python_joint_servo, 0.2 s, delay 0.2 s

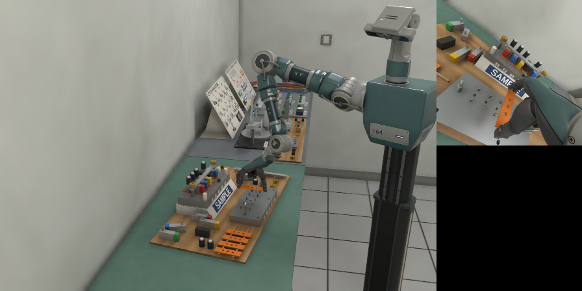R joints -25 107 -38 132 17 -65 152, 258 -445 101, 1 -1 -100, 36 -93 1, 91, tips 15 -6 124, 24 100 125, 7 101 125, -10 42 59, -22 41 53. Torso joints 843. Base. Camera 1581 572 959, -69 -62 -38, -67 74 -1
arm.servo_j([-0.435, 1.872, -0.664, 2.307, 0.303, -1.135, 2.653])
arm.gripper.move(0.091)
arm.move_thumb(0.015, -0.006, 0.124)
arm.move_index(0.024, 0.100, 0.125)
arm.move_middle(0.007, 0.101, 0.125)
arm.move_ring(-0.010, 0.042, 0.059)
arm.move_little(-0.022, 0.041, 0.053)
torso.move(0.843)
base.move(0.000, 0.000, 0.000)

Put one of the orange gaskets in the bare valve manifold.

arm.servo_j([-0.440, 1.847, -0.788, 2.259, 0.181, -1.085, 2.736])
arm.gripper.move(0.076)
arm.move_thumb(0.015, 0.000, 0.125)
arm.move_index(0.024, 0.096, 0.126)
arm.move_middle(0.006, 0.100, 0.126)
arm.move_ring(-0.010, 0.041, 0.058)
arm.move_little(-0.021, 0.040, 0.053)
